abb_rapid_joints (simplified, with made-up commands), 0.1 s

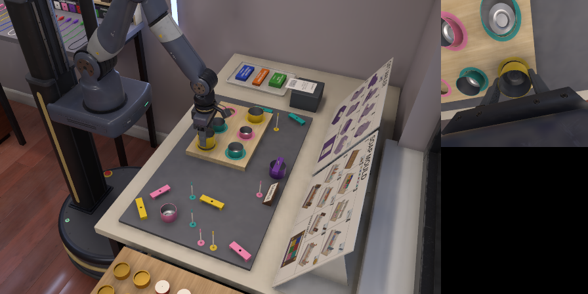R joints 0 42 100 0 38 -5, 466 3 71, 1 0 -100, 8 -100 0, 59. Torso joints 510. Base. Camera 915 -949 971, -29 69 -67, 92 38 0
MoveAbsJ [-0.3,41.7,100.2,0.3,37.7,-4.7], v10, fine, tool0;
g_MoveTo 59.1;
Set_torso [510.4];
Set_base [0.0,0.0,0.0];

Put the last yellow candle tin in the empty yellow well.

MoveAbsJ [-0.6,42.0,100.4,0.3,37.2,-4.4], v20, fine, tool0;
g_MoveTo 54.8;
Set_base [0.0,0.1,0.0];
